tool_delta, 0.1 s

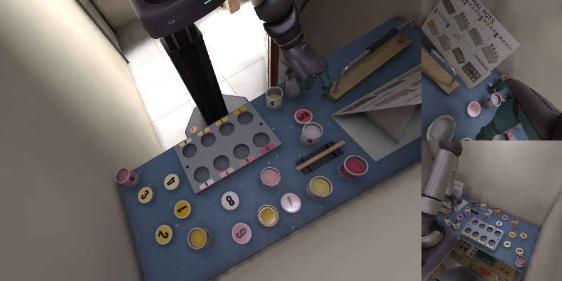R 145 521 397, -2 100 4, 70 4 -71, 96, tips 15 -12 123, 23 106 124, 6 106 125, -10 40 66, -21 39 60. Base. Camera 697, -23 88 41, 97 25 0

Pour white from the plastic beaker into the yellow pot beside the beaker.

R524480523501489494500t500500500i499500500m499500500r500500500l500500500 B500500500
